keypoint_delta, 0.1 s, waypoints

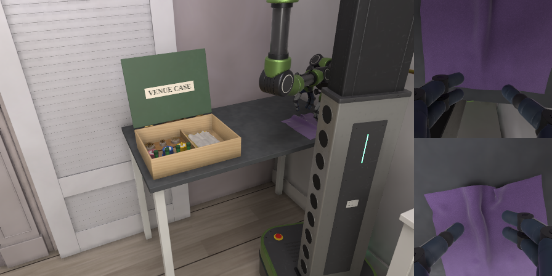R 487 639 1535, -1 100 0, 91 1 41, 48, tips 0 -33 145, 12 32 147, -12 32 146. L 554 641 1392, -1 100 0, 91 1 41, 48, tips 0 33 145, 12 -33 147, -12 -32 147. Base. Camera 715, -2 46 89, 100 4 0

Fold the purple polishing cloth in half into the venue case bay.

R507500504496499499505499502t500500500i500500500m500501501 L505499503497501499505501503t500500500i500500500m500500500 B500500500
